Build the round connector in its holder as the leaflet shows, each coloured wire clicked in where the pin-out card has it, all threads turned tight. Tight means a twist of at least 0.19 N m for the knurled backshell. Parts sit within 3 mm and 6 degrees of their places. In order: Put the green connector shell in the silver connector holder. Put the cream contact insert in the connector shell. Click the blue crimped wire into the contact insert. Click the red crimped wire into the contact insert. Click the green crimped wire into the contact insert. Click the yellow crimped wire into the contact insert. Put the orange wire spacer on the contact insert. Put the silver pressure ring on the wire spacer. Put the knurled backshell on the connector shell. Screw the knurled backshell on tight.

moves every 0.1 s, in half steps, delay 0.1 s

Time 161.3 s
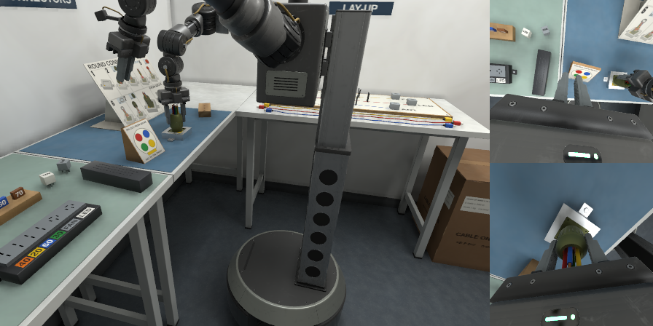C527 R431597528499600500593501537050e458504578 L412544464462591514535500594013e453466396

R502502498500582500500
R502502498500554500500
R502502498500538500500e500498498
R500502498500536500500e501488494
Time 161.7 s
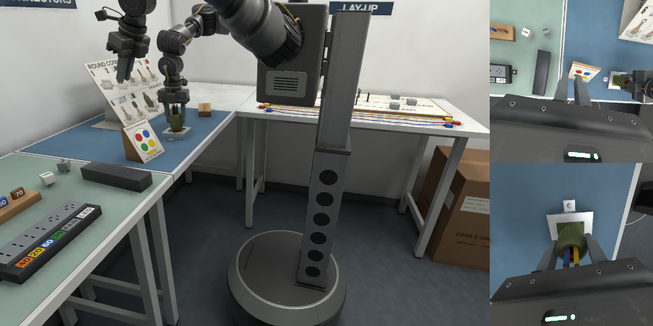C527 R431597528500600500599500486050e458505578 L412543464462591514535500594013e453466396

R500502498500534500500
R500502498500534500500
R500502498500534500500
R500502498500536500500
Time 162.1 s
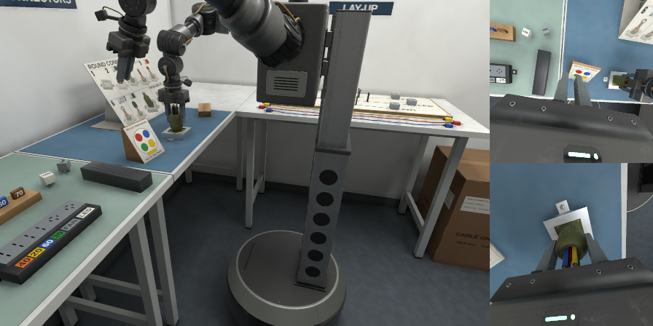C527 R431597528500600500592500462050e458505578 L412543464462591514535500594013e452466396

R502502498500536500500e500504502
R502502498500534500500e500496498
R500500500500494500500e500502500
hold
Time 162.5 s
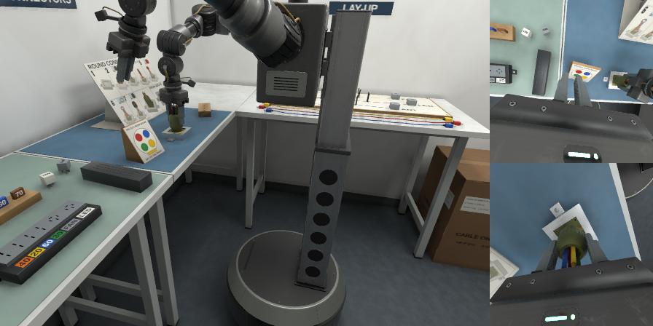C527 R431597528500600500582500442050e458505578 L412543464462591514535500594013e453466396

hold
hold
hold
R500500498500512500500e500492496
